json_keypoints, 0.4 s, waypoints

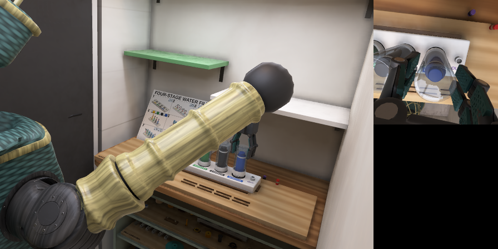R 842 -405 986, 1 0 -100, -26 -97 0, 63. Base. Camera -315 -625 1479, 87 36 -33, 41 -91 9
{"arm": {"points": [840.6, -404.9, 1106.4, 852.4, -365.2, 986.5, 830.9, -444.9, 986.4]}, "base": [0.0, 0.0, 0.000]}

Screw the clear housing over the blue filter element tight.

{"arm": {"points": [840.7, -404.2, 1106.4, 818.0, -370.7, 986.1, 865.6, -438.2, 986.7]}}
